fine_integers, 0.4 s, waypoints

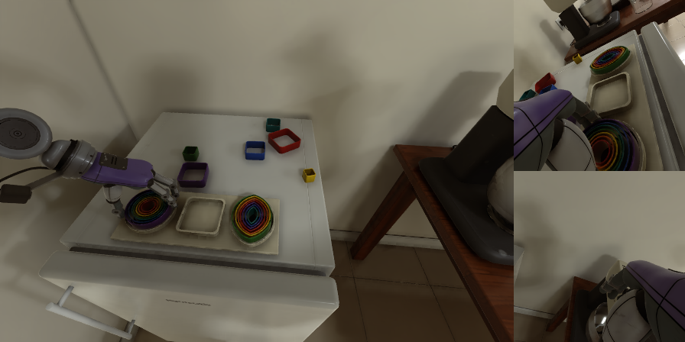R 468 -201 426, 0 0 -100, 100 0 0, 96, tips 15 -12 123, 21 106 124, 4 106 125, -13 107 122. L 317 358 33, 1 0 -100, -70 71 -1, 88, tips 15 4 124, 24 -99 126, 7 -98 124, -10 -44 55. Base. Head 26 45. Camera 177 35 401, 64 31 -70, 44 -90 0
46810,-20131,42570,-22216,-22207,-21,9600,1494,-1203,12306,2111,10564,12424,395,10632,12533,-1254,10668,12163,31672,35770,3319,-11883,29033,-84,8782,1485,426,12439,2366,-9919,12572,659,-9793,12436,-994,-4366,5544,0,0,0,4506,7814

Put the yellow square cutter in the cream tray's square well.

46832,-20119,42572,-22215,-22209,-19,9600,1492,-1200,12307,2112,10562,12425,393,10631,12533,-1256,10666,12164,31593,35793,4968,-11905,29084,23,9600,1483,932,12339,2367,-10458,12470,657,-10502,12445,-993,-4100,6117,-4,23,-3,4534,7814
